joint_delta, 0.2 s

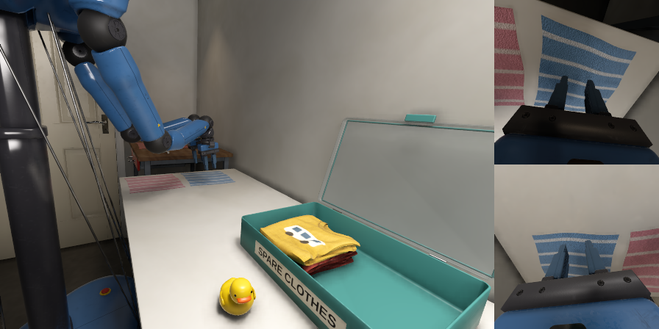R joints -25 25 82 -4 -100 -58, 565 -12 880, 14 -2 -99, -98 14 -14, 34. L joints -7 23 85 0 -100 -91, 596 151 880, 14 -2 -99, 98 -14 14, 34. Torso joints 693. Base. Camera -80 -999 1169, 66 72 -22, 75 -66 6

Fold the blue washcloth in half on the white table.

R504543403516528527500 L524551389502525451500 B500500500
